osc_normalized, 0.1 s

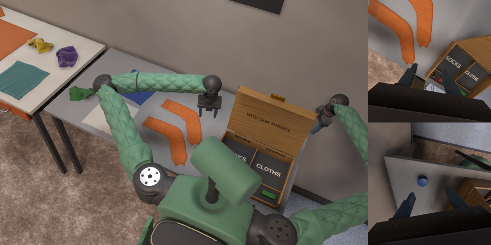R 874 -318 947, -11 29 -95, -94 -34 0, 74. L 579 198 1082, 0 0 -100, 34 -94 0, 60. Base. Camera -404 -72 2258, 58 23 -78, 42 -91 4

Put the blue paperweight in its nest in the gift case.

[0.020, 0.079, -0.074, 0.000, 0.000, 0.000, -0.29, 0.001, 0.003, -0.001, 0.000, 0.000, 0.000, -0.10, 0.000, 0.000, 0.000]
